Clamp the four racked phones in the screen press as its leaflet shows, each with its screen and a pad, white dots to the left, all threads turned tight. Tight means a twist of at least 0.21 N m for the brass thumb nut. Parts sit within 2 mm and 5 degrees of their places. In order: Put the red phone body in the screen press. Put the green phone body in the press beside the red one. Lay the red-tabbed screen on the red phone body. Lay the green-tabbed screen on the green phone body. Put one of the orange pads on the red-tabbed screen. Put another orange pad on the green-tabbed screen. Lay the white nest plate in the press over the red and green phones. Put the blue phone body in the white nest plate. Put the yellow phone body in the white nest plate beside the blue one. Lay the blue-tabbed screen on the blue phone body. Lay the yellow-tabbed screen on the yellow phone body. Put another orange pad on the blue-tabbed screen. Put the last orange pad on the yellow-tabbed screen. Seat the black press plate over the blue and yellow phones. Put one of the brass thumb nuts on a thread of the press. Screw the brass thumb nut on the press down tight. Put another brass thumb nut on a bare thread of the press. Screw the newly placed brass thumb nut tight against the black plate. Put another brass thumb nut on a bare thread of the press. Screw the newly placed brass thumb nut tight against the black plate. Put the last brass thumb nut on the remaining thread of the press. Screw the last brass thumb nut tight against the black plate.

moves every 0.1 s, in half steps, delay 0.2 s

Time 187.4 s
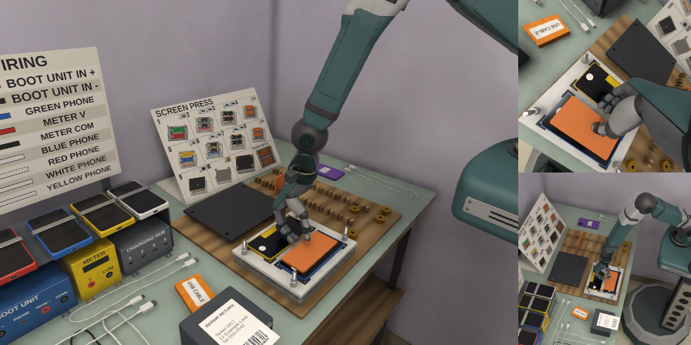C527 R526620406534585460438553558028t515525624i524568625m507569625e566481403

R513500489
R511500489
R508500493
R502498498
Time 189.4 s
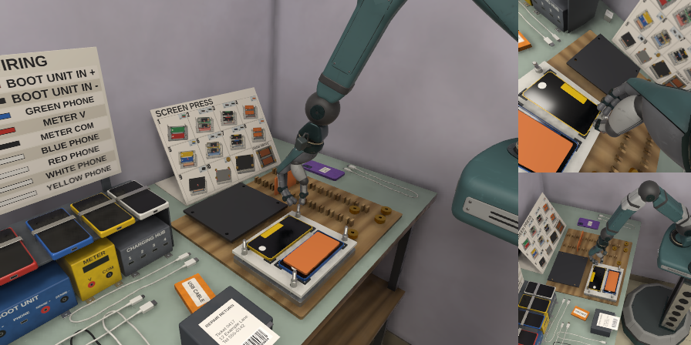C527 R527611434520593468433536565019t515531624i523564625m506565625e576475413

R505502638525498512500t500496501
R505502638525496512500
R505502636527496510500
R507504632527496508500
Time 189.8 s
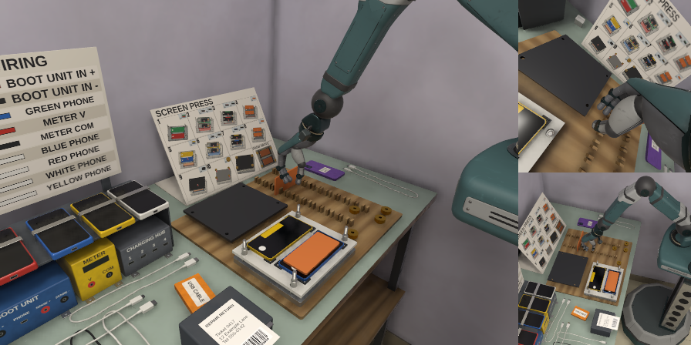C527 R527612462510598483430519569021t515529624i524565625m506565625e580479424

R506504614524496506500
R504502588520496505500
R503500550512498503500
hold
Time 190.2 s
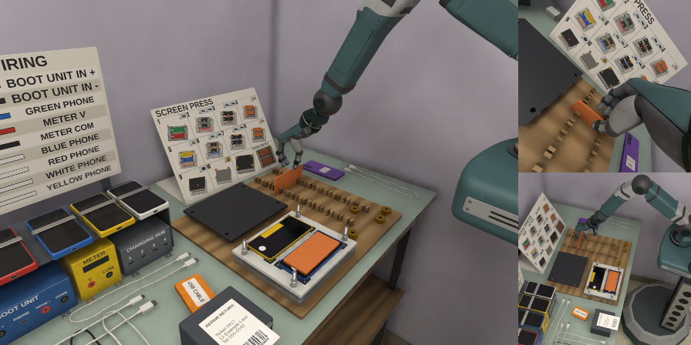C527 R528612488505600500427503569022t515529624i523565625m506565625e582485434

R500500504
hold
R500504502
R502524500502498500500
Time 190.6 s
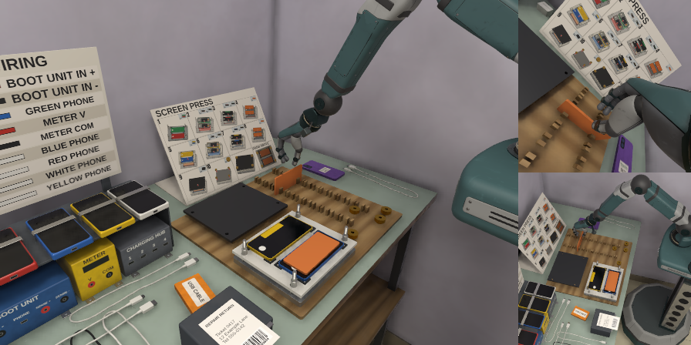C527 R528613492504600504427500568022t515529624i523565625m506565625e583487437

R502544500504498502500
R500550500
R500540500502498500500
R502522498
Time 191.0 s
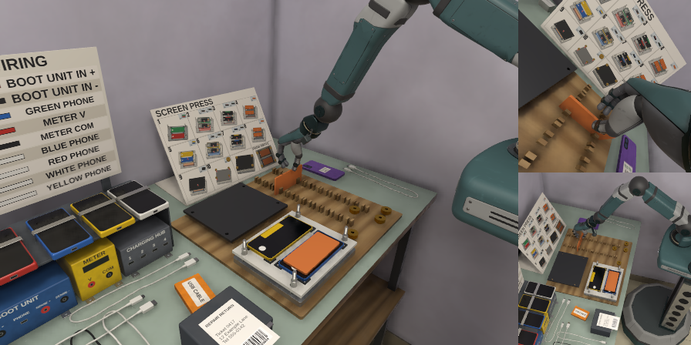C527 R528618492503600506426499568022t515529624i523565625m506565625e582490438

R500508498500500500500
R500500500
hold
Rt500506500i500495500m500496500
hold
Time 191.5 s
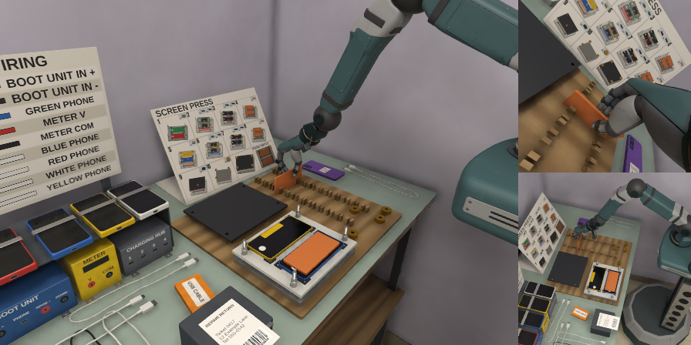C527 R528623492504600506426499567022t515529624i523565625m506565625e580494440

Rt500506500i500495500m500495500
Rt500505500i500495500m500495500
Rt500505500i500495500m500495500
Rt500505500i500495500m500495500
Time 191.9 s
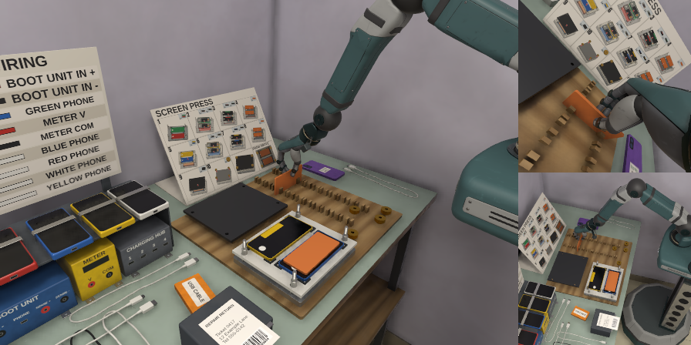C527 R528623492504600506426499567010t515535625i524560625m506560625e580494440

Rt500505500i500494500m500495500
Rt500500499i500499500m500495500
Rt500505498i500498499m500499499
Rt501510497i499497498m500498498
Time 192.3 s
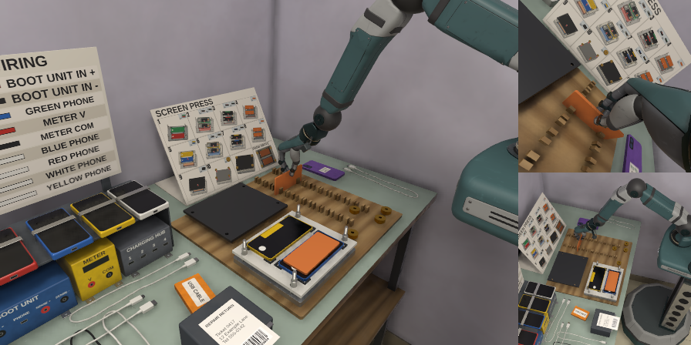C527 R528622492504600506426499567002t515538625i524555626m507555626e580494440

R500496500t501513496i499495498m499497498
R500478500m499496498
R498456498i499494498m499495498
R495434482494500498500
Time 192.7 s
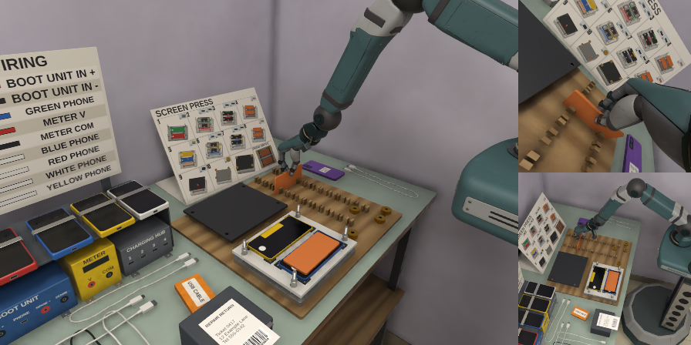C527 R528622492504600506426499567001t515539624i524555626m506555625e580494440

R489424461488500495500
R481440435479500489500
R476466411473498484500
R469484400469498480500
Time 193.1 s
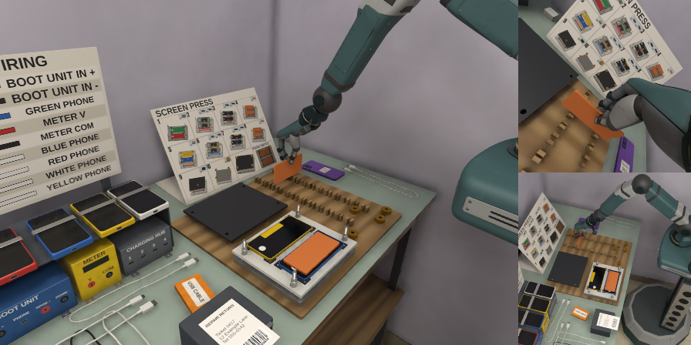C527 R527609486506600501426504567000t515540624i524555626m506555625e583484435

R467490396468500478500
R467490394470500476500
R469492392472498476500
R467492392476498474500
